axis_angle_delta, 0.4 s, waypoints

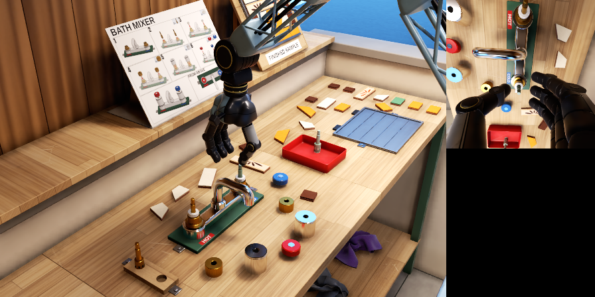R 756 -129 169, 4 1 -100, 100 -1 4, 38, tips 0 -32 176, 30 29 178, 0 30 178, -30 30 178. Camera 111 793 820, 52 -70 -49, -81 -59 -2

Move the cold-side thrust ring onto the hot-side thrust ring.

position: -0.1 -3.3 -4.3; rotation: -0.95 -0.33 -0.01 0.5; gripper: 3.8; thumb: 0.0 0.0 0.0; index: 0.0 0.0 0.0; middle: 0.0 0.0 0.0; ring: 0.0 -0.1 0.0
